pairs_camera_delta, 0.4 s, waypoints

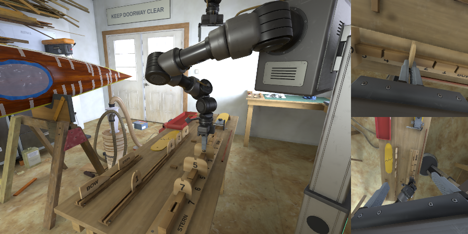R 193 -420 933, 0 96 28, 100 1 -4, 110. L 142 146 842, 0 96 28, 39 -26 88, 6. Base. Camera 455, 0 -96 -28

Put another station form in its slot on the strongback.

R: position x=+0 y=+0 z=+0 | L: position x=+0 y=+1 z=+0 grip=+26 | base forward=+0 left=+0 turn_left=+0.0
